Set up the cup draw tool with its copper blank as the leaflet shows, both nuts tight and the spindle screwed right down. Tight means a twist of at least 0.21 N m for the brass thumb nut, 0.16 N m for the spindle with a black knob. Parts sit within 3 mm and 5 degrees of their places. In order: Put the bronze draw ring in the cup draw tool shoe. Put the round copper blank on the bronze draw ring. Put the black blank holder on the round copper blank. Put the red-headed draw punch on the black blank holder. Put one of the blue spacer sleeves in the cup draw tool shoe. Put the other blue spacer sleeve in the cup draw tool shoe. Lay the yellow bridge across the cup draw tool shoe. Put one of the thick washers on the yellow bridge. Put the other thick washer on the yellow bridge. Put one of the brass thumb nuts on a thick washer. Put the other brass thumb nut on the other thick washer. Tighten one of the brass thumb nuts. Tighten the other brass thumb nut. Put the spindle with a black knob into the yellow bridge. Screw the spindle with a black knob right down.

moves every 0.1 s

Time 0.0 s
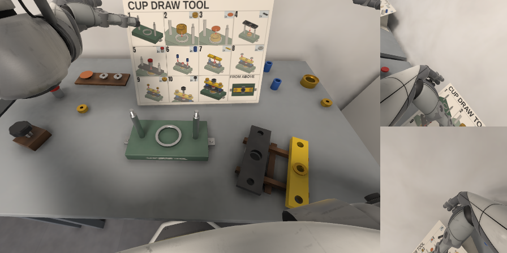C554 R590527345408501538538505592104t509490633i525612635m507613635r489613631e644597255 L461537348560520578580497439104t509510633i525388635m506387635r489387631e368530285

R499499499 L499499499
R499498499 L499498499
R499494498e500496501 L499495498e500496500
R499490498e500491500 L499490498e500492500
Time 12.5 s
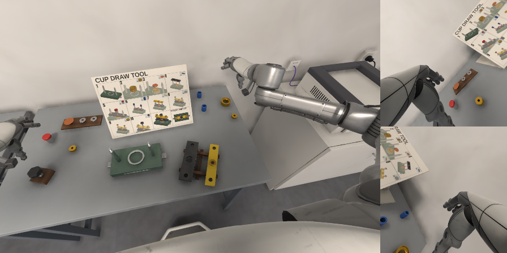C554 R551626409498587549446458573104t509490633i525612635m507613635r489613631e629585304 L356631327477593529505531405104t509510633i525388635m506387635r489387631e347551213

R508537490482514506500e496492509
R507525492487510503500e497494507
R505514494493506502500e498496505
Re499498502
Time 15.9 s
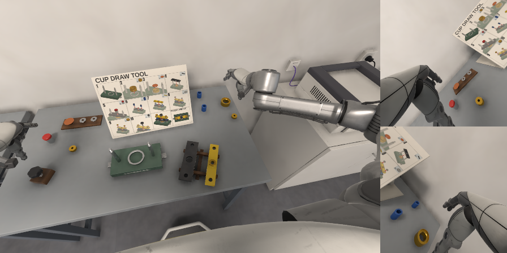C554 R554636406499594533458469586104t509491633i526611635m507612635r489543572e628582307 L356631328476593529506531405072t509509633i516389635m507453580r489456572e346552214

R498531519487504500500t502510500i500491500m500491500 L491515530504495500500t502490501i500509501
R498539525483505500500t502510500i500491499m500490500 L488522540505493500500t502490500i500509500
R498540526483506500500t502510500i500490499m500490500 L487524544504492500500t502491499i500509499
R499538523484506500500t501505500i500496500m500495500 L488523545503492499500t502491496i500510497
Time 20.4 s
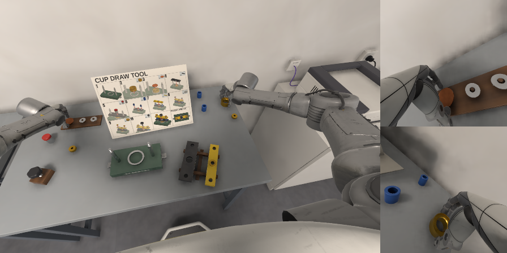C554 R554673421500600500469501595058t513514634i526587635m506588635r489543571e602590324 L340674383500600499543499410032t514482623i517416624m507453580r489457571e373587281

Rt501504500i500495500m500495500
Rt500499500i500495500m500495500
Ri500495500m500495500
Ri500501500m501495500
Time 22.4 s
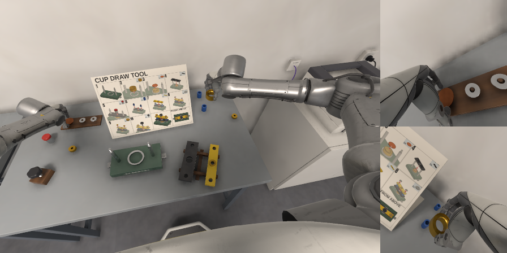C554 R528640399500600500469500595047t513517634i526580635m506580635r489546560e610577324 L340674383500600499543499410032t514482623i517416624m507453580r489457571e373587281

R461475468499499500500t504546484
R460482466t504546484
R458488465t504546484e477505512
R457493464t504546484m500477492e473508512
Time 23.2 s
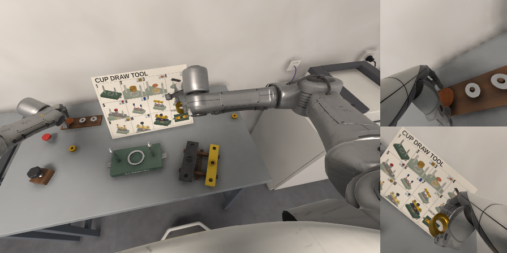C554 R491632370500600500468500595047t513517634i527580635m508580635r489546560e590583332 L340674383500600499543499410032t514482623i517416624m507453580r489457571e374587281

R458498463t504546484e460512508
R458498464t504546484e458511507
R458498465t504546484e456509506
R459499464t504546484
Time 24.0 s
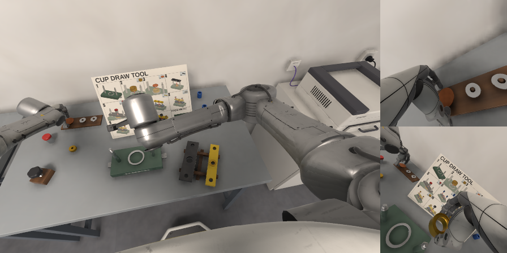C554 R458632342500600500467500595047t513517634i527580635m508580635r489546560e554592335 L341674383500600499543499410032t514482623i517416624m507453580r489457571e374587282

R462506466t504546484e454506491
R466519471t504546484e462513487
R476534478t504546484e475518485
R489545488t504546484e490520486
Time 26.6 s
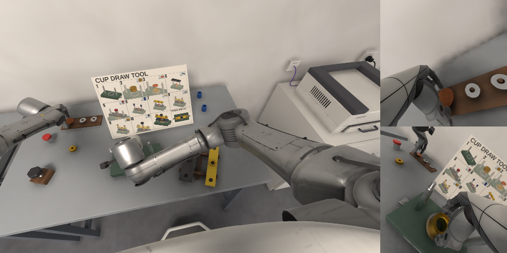C554 R442666330500600498467501594047t513517634i525580635m507580635r489546560e538608323 L341674384500600499543499410032t514482623i517416624m507453580r489457571e374587282

Rt504546484
Rt504546484
Rt503546484
Rt503546484
Rt503546484
Rt503546484
Rt503546484
Rt503546484
R501500499t501525495i499487498m499488497 Lt501497499i500504499
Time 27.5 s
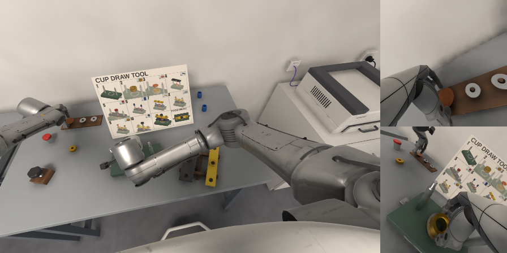C554 R442666329500600499467501594047t513517634i525581635m507580635r489546560e538608323 L341674383500600499543499410032t514482623i517416624m507453580r489457571e374587282

Rt500499500i500499500m500499500 Lt501495499i500505499
Ri500501500m500501500
Li500504500
Rt500501500i500501500m500501500 Lt499503501i500501500
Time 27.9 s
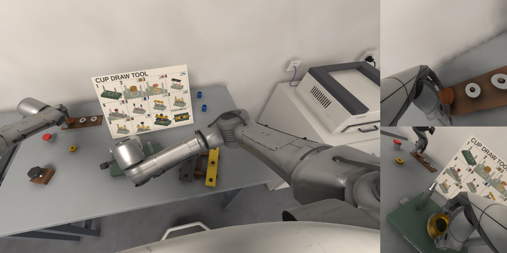C554 R442666330500600499467501594051t513515634i526582635m507582635r489546560e538608323 L341674384500600499543499410025t515478622i517421624m507453580r489457571e374587282

Rt500500499i500501500m500501500 Lt500498500i501505499m500500499r500500499
Rt499496499i500505500m501505500r500500501 Lt500496499m500500498r500500498
Rt499494500i500509500m500509500r500498505 Lt500496499i501505499m500500497
Rt499493500i500512500m500514500r500499506 Lt500495499i500505499r500500498
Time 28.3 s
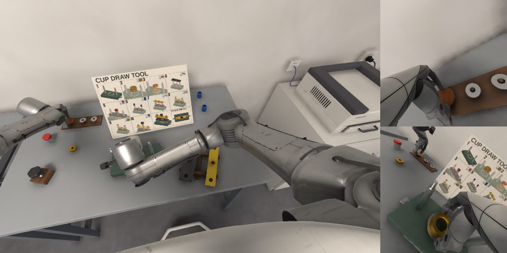C554 R442667330500600499467501594063t512510634i526590635m507588635r489545563e538608323 L341674384500600499543500410024t515478622i517424623m507453578r489457570e374587282

Rt499497500i500507500m500513500r500499506 Lt500494499i500506499
Ri500501500m500505500r500499506 Lt500493499i501507499m500500499r500499498
Rt500501500m500498500 Lt500492498i501508498m500500498
R501493499m500496500r500499503 L503494498t500491498i501509497m500500498r500499498
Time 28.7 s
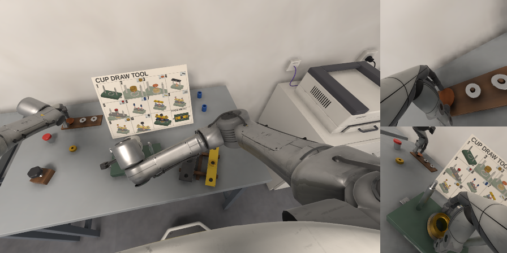C554 R442667329500600498467502594070t512508633i526593635m507595635r489544570e538608323 L341674384500600499543499410024t515478622i517424624m507453576r489456567e374587282

R501483499m500497500 L503484498t501490498i502510497m500500498r500500498
R505473499501498501500 L511476495501501500500t501489498m500500498r500500498
R510468498503495502500e511486513 L526473488500503500500t501488498i502511496m500500498r500500498
R519467498505492503500e522485515 L540477483500505500500t501488498i502512496m500500497r500499498
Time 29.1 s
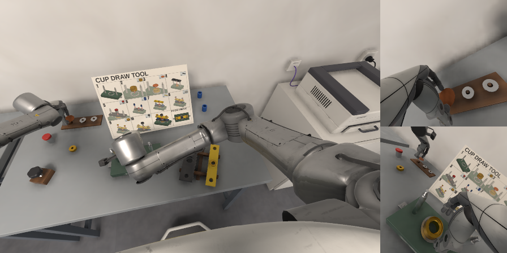C554 R445655329498600501463498593068t512509633i526593635m507593635r489543571e541605326 L348665381499600500540500408023t515478623i518425624m507453573r489455565e368582276

R527470497507488504500e533485515 L548480481500506500500t501487497i502513495r500499498
R532474497509486505500e542485514 L552483480500506499500t501486497i502514495m500500497r500499498
R533475498509485506500e545484512 L553484480500506499500t501487497i502513496m500499497r500499497
R533475498509485506500e547483510 L553485480499506499500t501488497i502512496
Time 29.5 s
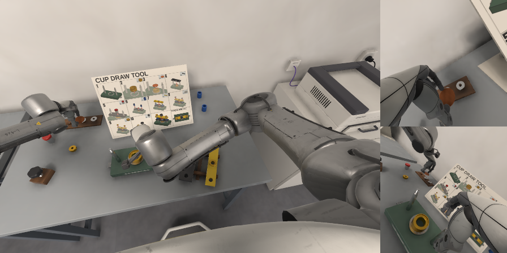C554 R455646329490599511448485584068t512509633i526593635m507593635r489543571e557599332 L365659374499600501534501406024t515478623i518425624m507452570r489454562e360579266

R533475497509485505500e548482507 L553486480499506499500t501489497m500499498
R534478497508484504500e551480504 L553485480499507499500t501490497i501511496
R535483498506483503500e554477501 L553485480499507499500t501490498i501510496
R536491498504483501500e555476498 L552485480499506499500t501490498
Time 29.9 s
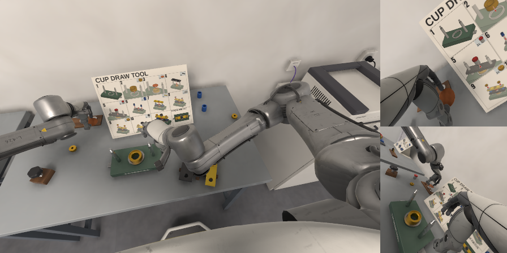C554 R470636329479596520430471565068t512509633i526593635m507593635r489543571e578591334 L389652365499600501524501403024t515478622i517425624m507451568r489454561e358577263

R537502499501482498500e552473495 L552485480499506499500t501490498
R536512499498482495500e546470495 L553485480499506499500t501490498
R534520500496483493500e536470496 L553485480499507500500
R532524500495485492500 L552489478499507500500e505502510
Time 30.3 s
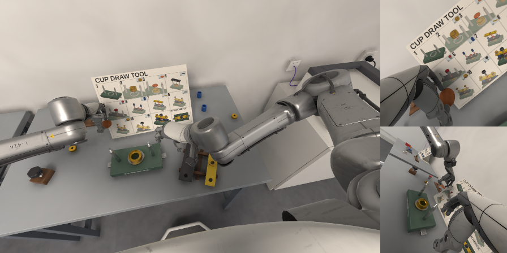C554 R484641328483598513414479546068t512509633i526593635m507593635r489543571e596579332 L410646357499600501515501401024t515478623i517425624m507451568r489454561e358578264

R531525501494485491500 L550493475499506499500t501489498e507506510
R531526500494485490500 L548500471500505499500e508513507
R530526500494484490500 L544509465500505500500
R527526500495486491500 L539517462499504500500
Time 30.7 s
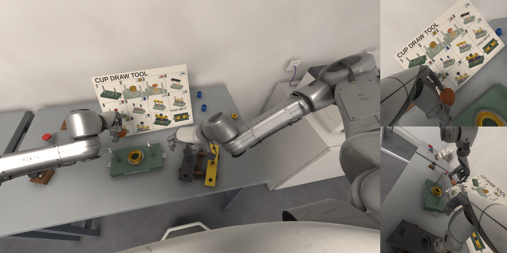C554 R495651328493600504405492530068t512509633i526593635m507593635r489543571e603569331 L427647347500600501509501400024t515478623i517425624m507451568r489454561e360583265

R522526500496489493500 L535522461499504500500
R515524500497493495500 L530525464
R507519499 L523526470500502500500t501490498e509524494
R502512499 L516524479
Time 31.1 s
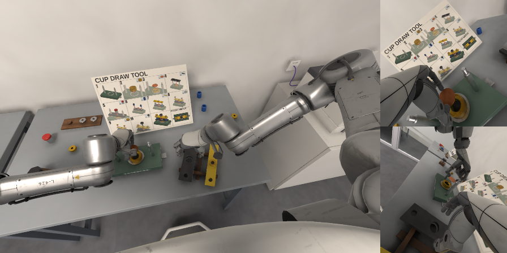C554 R502662328500600500402500519068t512509633i526593635m507593635r489543571e602567332 L441658331500600501504501400024t515478623i517425624m507451568r489454561e364594263

L508519490
L502512496499501499500
hold
hold
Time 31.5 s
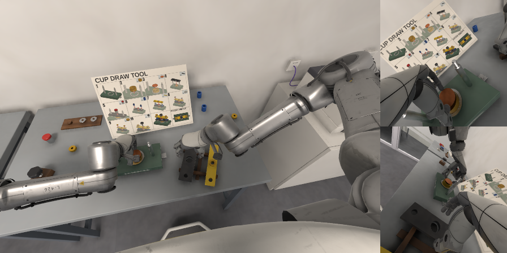C554 R501662328500600500402500519068t512509633i526593635m507593635r489543571e602568332 L442663330500600500504500400024t515478623i517425624m507451568r489454561e366598261

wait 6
L500500500
hold
hold
hold
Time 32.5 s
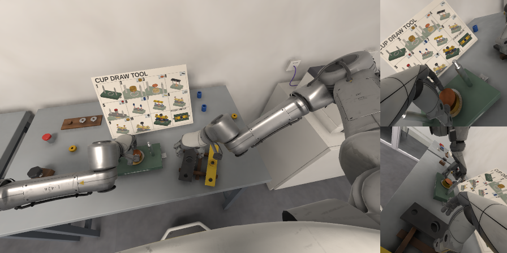C554 R501662328500600500402500519068t512509633i526593635m507593635r489543571e602568332 L442663330501600500504500400024t515478623i517425624m507451568r489454561e365598261

R500507498 L498500500500500499500
R499515498 L496501500501500498500
R499518498 L496503499501500498500
R499515498 L497504499500500498500
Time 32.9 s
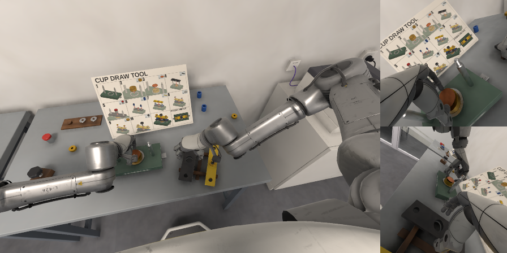C554 R501668327500600500402500519068t512509633i526593635m507593635r489543571e601573331 L441664330503600500504500400024t515478623i517425624m507451568r489454561e365598259

R500513499 L499504500
R500510499 L500504500
R501506499
hold
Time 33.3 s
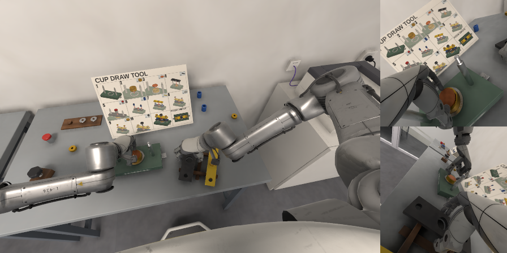C554 R501672327500600500402500519068t512509633i526593635m507593635r489543571e601577330 L440665330504600500504500400025t515478623i517425623m507451568r489454561e365598259

L500500498
hold
Lt501489498
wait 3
L501500498
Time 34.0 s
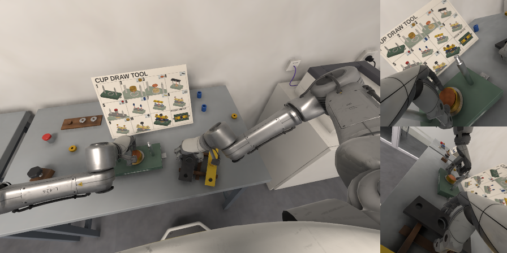C554 R501672327500600500402500519068t512509633i526593635m507593635r489543571e601577330 L440665330504600500504500400025t515478623i517425623m507451568r489454561e364598259

hold
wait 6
Lt501495499i501505499
Lt500499500i500501500
Lt500501500i500499500
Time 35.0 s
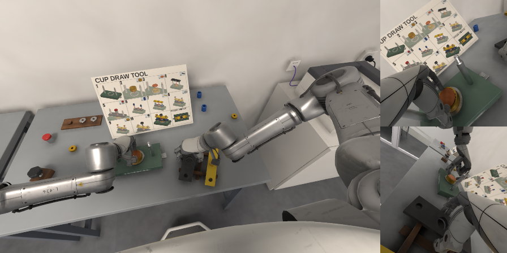C554 R501672327500600500402500519068t512509633i526593635m507593635r489543571e601577330 L440665330504600500504500400024t515478623i517425624m507451568r489454561e365598259

hold
Lt500502500i500498500
Lt500503500
Lt499507501i499494500
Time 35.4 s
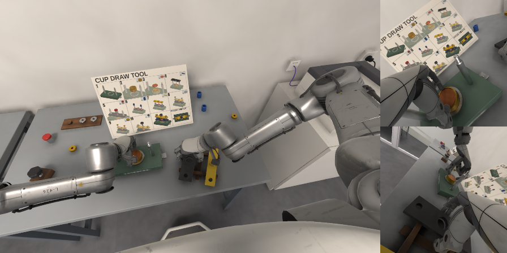C554 R501672327500600500402500519068t512509633i526593635m507593635r489543571e601577330 L440665330504600500504500400025t515479623i517424623m507451568r489454561e365598259

Lt499507502i499493500
Lt499507502i499494500
Lt499507502i500499500
L500497498t498508502i500501500
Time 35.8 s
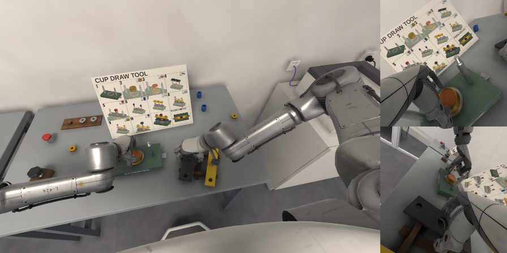C554 R501672327500600500402500519068t512509633i526593635m507593635r489543571e601577330 L440665330504600500504500400031t514481623i516417623m507451568r489454561e365598259

L500491497i500502500
L500486498t500503500i500501500m500501502r500501502
L501484499t501496498i500499500m500501506r500502505
L501487500t501494497m500500506r500502507
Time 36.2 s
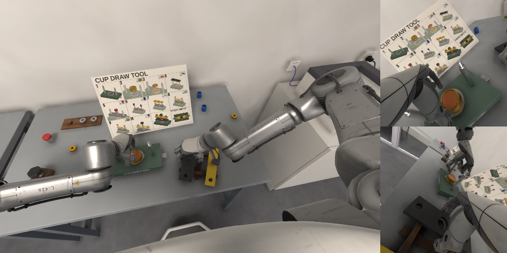C554 R501672327500600500402500519068t512509633i526593635m507593635r489543571e601577330 L440660330504600500504500400035t513486624i516418623m507452570r489455563e364596259

Lt501495498m500500507r500501506
Lm500500506r500501505
Lm500501505
Lr500500502
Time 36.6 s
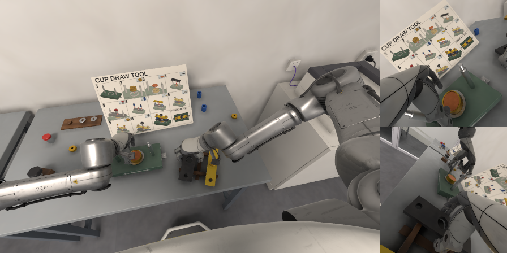C554 R501672327500600500402500519068t512509633i526593635m507593635r489543571e601577330 L440659330504600500504500400031t514482622i516417623m507453579r489457570e363595259

hold
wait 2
Lt500500501i500499502m500500501
Lt499505506i501492508m499499513
Lt497515511i503481512m498485537
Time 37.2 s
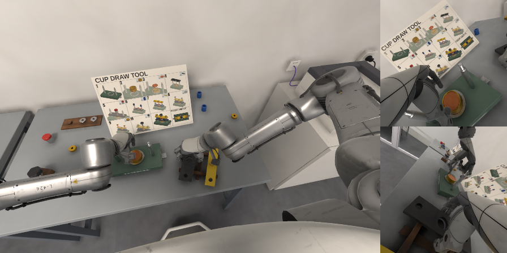C554 R501672327500600500402500519068t512509633i526593635m507593635r489543571e601577330 L440659330504600500504500400037t513485627i517411630m506453589r489456571e363595259

Lt495524509i505476508m499461549
Lt496521504i506483502m501439537
Li506492500m502453516
Lt499505499i504497500m502473502
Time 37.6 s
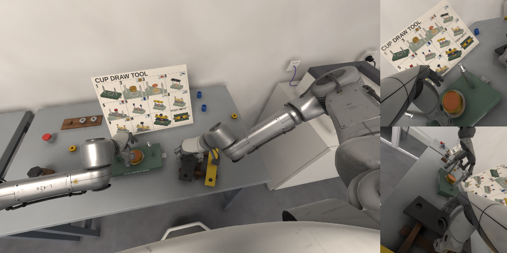C554 R501672327500600500402500519068t512509633i526593635m507593635r489543571e601577330 L440659330504600500504500400102t509508634i524388635m507393636r489456571e363595259

Li502499500
Lm500497500
L496493499501500501500t501496501i500504501m500505500
L489482499501499502500t501492501i500506500m500509500e492484501
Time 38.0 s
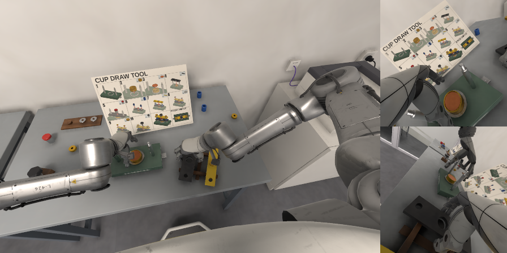C554 R501672327500600500402500519068t512509633i526593635m507593635r489543571e601577330 L439657330503600501504501400100t509507634i525392636m507391635r489456571e363595259

L476480500502499505500t502490501i500508500m500511500e487477496
L461489501503499508500t502490500i500507499m500511500e484477487
L450497501504499510500t501491499i500507499m500511500e483479479
L446500500504499510500t501492500i500508500m500511500e484480477
